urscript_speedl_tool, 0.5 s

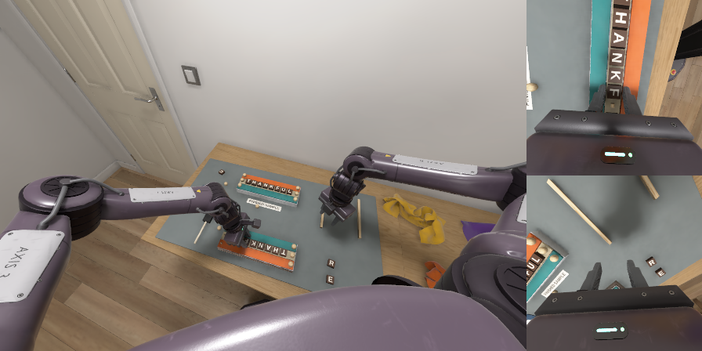R 247 630 321, 0 100 0, 55 0 -83, 47. L -68 711 261, 25 97 -7, -28 0 -96, 31. Base. Head -14 50. Camera 1577, 0 77 64, 100 0 0

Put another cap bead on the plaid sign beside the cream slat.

speedl(in_tool([0.000, 0.000, 0.000, 0.00, 0.00, 0.00]), a=5) # right
rq_move(147) # right
speedl(in_tool([-0.111, -0.027, -0.075, 0.00, -0.25, 0.02]), a=5) # left
rq_move(183) # left
set_base([0.000, 0.000, 0.000])
set_head([0.00, 0.00])
